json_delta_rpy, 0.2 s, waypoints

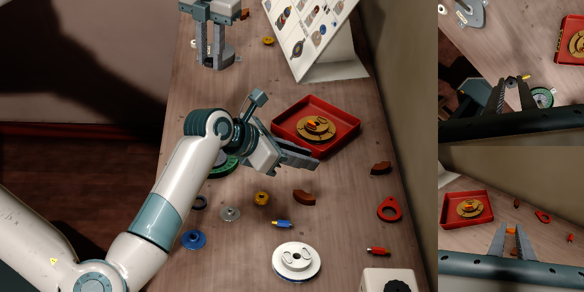R 795 -195 82, 79 24 -57, 29 -96 0, 21. L 627 87 141, 0 0 -100, 80 -60 0, 28. Base. Camera 513 -1127 951, 8 75 -66, 99 -11 0

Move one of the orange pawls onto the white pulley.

{"right": {"position": {"x": -27.1, "y": -65.3, "z": -2.0}, "rotation": {"roll": -0.2, "pitch": 0.0, "yaw": -5.0}, "grip": 0.00}, "left": {"position": {"x": 0.1, "y": 0.0, "z": 0.0}, "grip": 0.00}, "base": {"forward": 0.1, "left": 0.0, "turn_left": 0.0}}
